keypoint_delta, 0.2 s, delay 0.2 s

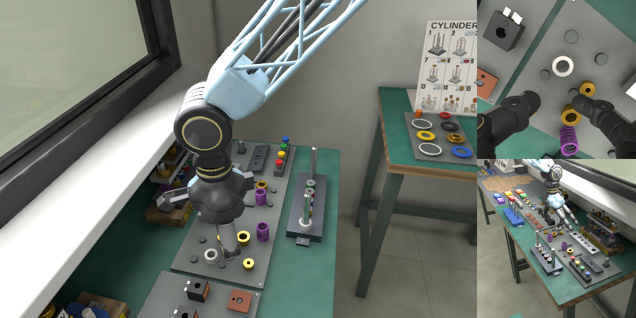R -61 498 406, 0 100 3, -27 -3 96, 35, tips 0 -30 176, 30 124 157, 0 28 178, -30 121 160. Camera 561, -4 60 80, 100 7 0

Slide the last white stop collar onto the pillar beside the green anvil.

R466512498490501495511500508t500500500i500500500m500500500r500503497
